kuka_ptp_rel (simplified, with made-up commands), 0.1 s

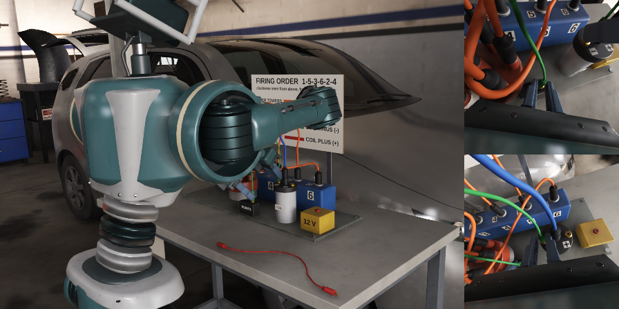R joints 92 -3 -106 88 48 -79 104, 519 95 970, 69 -1 -72, -4 -100 -2, 16. L joints 83 59 -112 119 31 -38 62, 482 179 896, 60 -32 -73, -48 -88 0, 16. Torso joints 423. Base. Camera -452 -814 1330, 64 73 -22, 74 -67 -5

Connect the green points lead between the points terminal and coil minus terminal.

R: PTP_REL {A1 1.70, A2 0.09, A3 0.65, A4 2.40, A5 1.49, A6 -1.62, A7 1.08}
R: GRIP(16.2)
L: PTP_REL {A1 1.72, A2 2.52, A3 -0.19, A4 2.92, A5 1.63, A6 -0.90, A7 -1.39}
SET_torso({t1 -4.0})
